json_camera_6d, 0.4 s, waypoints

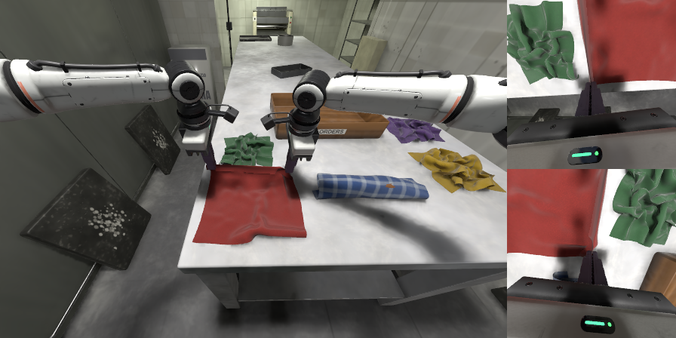R 115 -3 543, 0 57 82, 0 -82 57, 2. L -131 -14 529, 0 58 82, 1 82 -58, 2. Base. Head 0 45. Camera 429, 0 -71 -71
{"right": {"position": [0.115, -0.003, 0.543], "rotation": [-1.000, 0.003, -0.001, -0.003, -0.818, 0.575], "gripper": 0.002}, "left": {"position": [-0.131, -0.014, 0.529], "rotation": [1.000, -0.008, 0.011, 0.013, 0.816, -0.578], "gripper": 0.002}, "base": [0.000, 0.000, 0.000], "head": [-0.001, 0.783]}

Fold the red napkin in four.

{"right": {"position": [0.115, -0.030, 0.530], "rotation": [-1.000, 0.009, -0.003, -0.009, -0.817, 0.577], "gripper": 0.000}, "left": {"position": [-0.130, -0.031, 0.524], "rotation": [1.000, -0.007, 0.012, 0.013, 0.816, -0.578], "gripper": 0.000}, "base": [0.000, 0.000, -0.001], "head": [-0.003, 0.783]}
